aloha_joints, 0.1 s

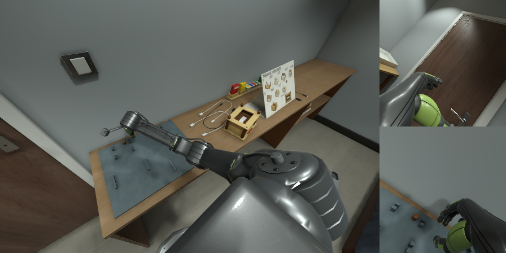R joints 44 9 -33 75 4 -72 38, 648 -123 94, 12 -1 -99, 99 -12 12, 27, tips 15 26 124, 24 68 125, 6 68 126, -10 40 66, -21 39 59. L joints -48 11 74 143 108 -25 32, 255 438 387, 90 -44 0, -42 -85 -33, 96, tips 15 12 123, 21 -106 124, 4 -106 125, -13 -107 122, -28 -104 102. Torso joints 422. Base. Head -40 45. Camera 82 -51 633, 54 -45 -71, -64 -77 0
[-0.830, 0.193, 1.294, 2.493, 1.881, -0.435, 0.553, 1.00, 0.015, 0.012, 0.123, 0.021, -0.106, 0.124, 0.004, -0.106, 0.125, -0.013, -0.107, 0.122, -0.028, -0.104, 0.102, 0.760, 0.161, -0.582, 1.301, 0.069, -1.257, 0.657, 0.28, 0.015, 0.026, 0.124, 0.024, 0.068, 0.125, 0.006, 0.068, 0.126, -0.010, 0.040, 0.066, -0.021, 0.039, 0.059, 0.422, 0.000, 0.000, 0.000, -0.699, 0.792]

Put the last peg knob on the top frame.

[-0.828, 0.192, 1.294, 2.492, 1.883, -0.437, 0.550, 1.00, 0.015, 0.012, 0.123, 0.021, -0.106, 0.124, 0.004, -0.106, 0.125, -0.013, -0.107, 0.122, -0.028, -0.104, 0.102, 0.892, 0.023, -0.604, 1.001, 0.083, -1.218, 0.658, 0.28, 0.015, 0.026, 0.124, 0.024, 0.067, 0.126, 0.006, 0.068, 0.126, -0.010, 0.040, 0.066, -0.021, 0.039, 0.059, 0.422, 0.000, 0.000, 0.000, -0.697, 0.792]
